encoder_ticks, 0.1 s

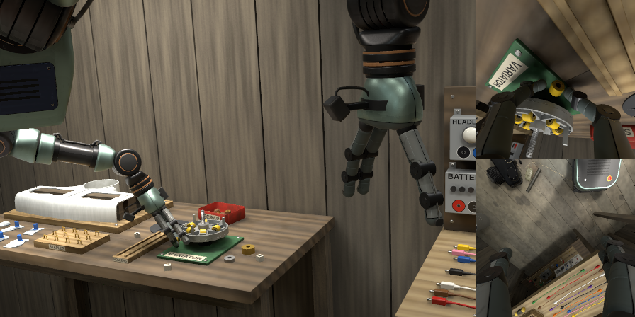R joints -30 130 108 -60 50 108, 447 -431 1121, 0 0 -100, 0 100 0, 126, tips 0 -75 146, 12 74 147, -12 74 147. L joints -23 41 97 52 -47 -96, 399 395 827, 43 -20 -88, 12 98 -16, 53, tips 0 21 146, 12 -21 147, -12 -78 145. Torso joints 836. Base. Camera 28 -981 1323, 37 91 -21, 92 -39 -7
1706,3528,3275,1362,2613,3275,126,0,-75,146,12,74,147,-12,74,147,1786,2514,3155,2638,1518,951,53,0,21,146,12,-21,147,-12,-78,145,836,0,0,2048

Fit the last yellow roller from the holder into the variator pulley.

1705,3530,3274,1364,2612,3274,126,0,-75,146,12,74,147,-12,74,147,1787,2514,3154,2638,1518,950,47,0,15,146,12,-18,148,-12,-78,145,836,0,0,2048
